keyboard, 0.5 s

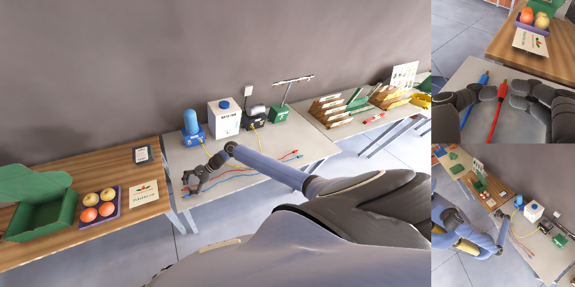R -174 858 394, -72 60 -33, -52 -17 84, 20, tips 0 -21 156, 15 22 158, -15 22 158. Base. Head -24 49. Camera 889, 0 76 65, 100 0 0

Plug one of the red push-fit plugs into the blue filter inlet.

> a5 f11 w3 k1 e1 z2 thumb 0 1 0 index 0 -1 0 middle 0 -1 0
